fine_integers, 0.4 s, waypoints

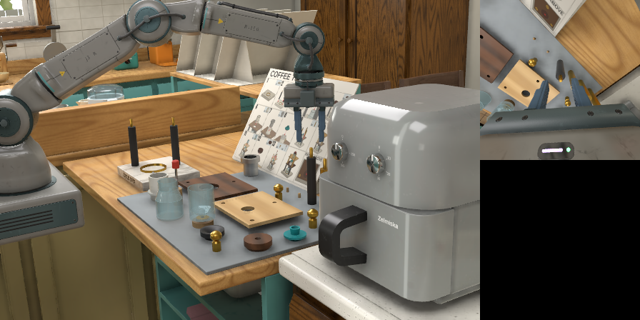R 671 -299 1064, 0 -1 -100, 76 -65 1, 40. Base. Camera -154 -1482 1422, 46 85 -27, 87 -48 -5
67053,-29852,106366,28459,13116,12,4012,0,0,0

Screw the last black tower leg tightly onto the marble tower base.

67062,-29949,98397,28465,13103,11,4012,0,0,3
